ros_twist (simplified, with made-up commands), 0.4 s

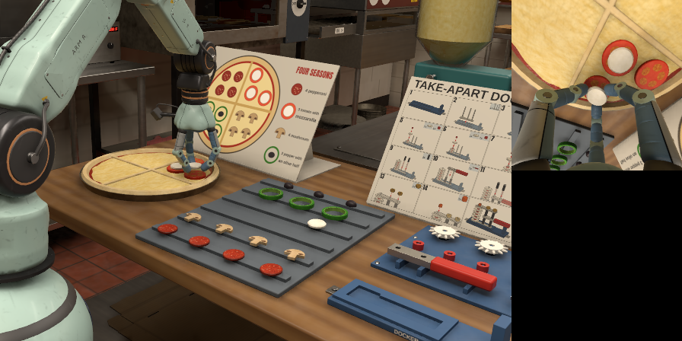R 520 178 45, 0 1 -100, 100 5 0, 28, tips 0 -23 145, 19 10 145, -19 11 145. Base. Camera -391 -812 500, 71 62 -33, 67 -74 3

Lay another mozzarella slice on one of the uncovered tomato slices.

twist: {linear: {x: -0.001, y: 0.001, z: -0.016}, angular: {x: -0.01, y: 0.00, z: 0.00}}
gripper: {position: 0.035}
thumb: {thumb_x: 0.000, thumb_y: -0.026, thumb_z: 0.006}
index: {index_x: 0.026, index_y: 0.015, index_z: 0.007}
middle: {middle_x: -0.026, middle_y: 0.016, middle_z: 0.007}
cmd_vel: {linear: {x: 0.000, y: 0.000}, angular: {z: 0.000}}
